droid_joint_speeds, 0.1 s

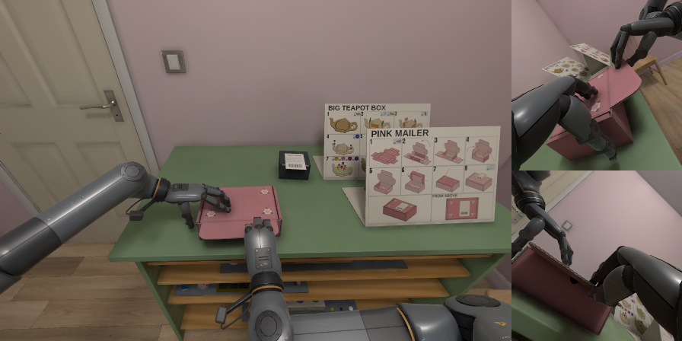R joints 39 42 -84 119 -55 -87 100, 494 -6 887, 86 4 -51, 51 3 86, 0, tips 17 35 123, 24 51 124, 6 52 124, -13 50 121. L joints 39 60 -34 100 116 -57 -49, 572 122 863, 3 -39 -92, -22 89 -39, 96, tips 16 13 122, 29 -106 123, 6 -110 124, -18 -107 121. Torso joints 547. Base. Camera 137 -2 1320, 82 -2 -57, -3 -100 0

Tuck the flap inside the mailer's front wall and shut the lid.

[-0.05, -0.03, 0.02, 0.08, 0.11, -0.06, -0.10, 1.00, -0.007, -0.047, 0.020, 0.000, 0.026, 0.012, 0.000, 0.000, 0.000, 0.000, 0.010, 0.003, -0.01, -0.01, 0.00, -0.01, 0.00, 0.00, -0.01, 0.00, 0.000, 0.000, 0.000, 0.000, 0.000, 0.000, 0.000, 0.000, 0.000, 0.000, 0.000, 0.000, -0.001, 0.000, 0.000, 0.00]
